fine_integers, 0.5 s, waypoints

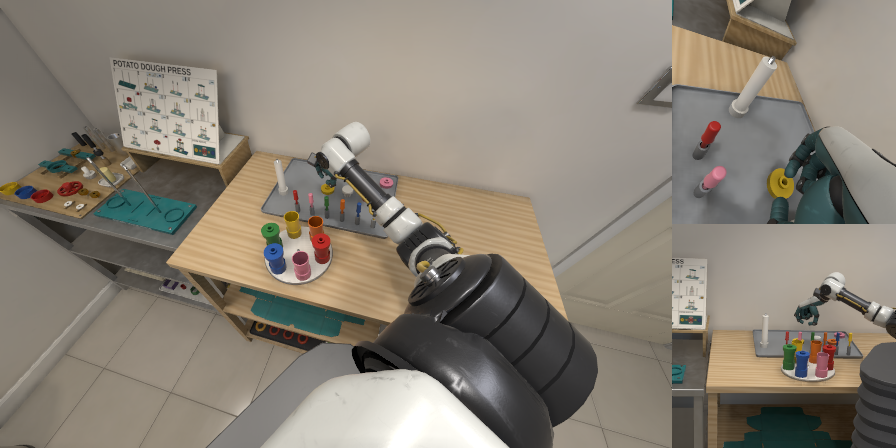R 521 -473 108, -1 1 -100, 98 -18 -1, 11, tips 18 28 106, 17 66 108, 7 43 74, -10 40 66, -21 39 59. Base. Head -44 50. Camera 52 -59 648, 45 -45 -77, -70 -72 1
52069,-47262,10761,-24022,-20105,0,1134,1773,2818,10594,1738,6595,10752,661,4308,7360,-955,4036,6628,-2102,3890,5944,0,0,0,-7709,8680

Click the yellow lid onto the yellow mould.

57209,-52568,4548,-23661,-20622,-24,1190,1769,2898,10531,1710,6594,10752,661,4325,7319,-962,4012,6603,-2099,3949,5877,-10,-17,3,-7700,8675
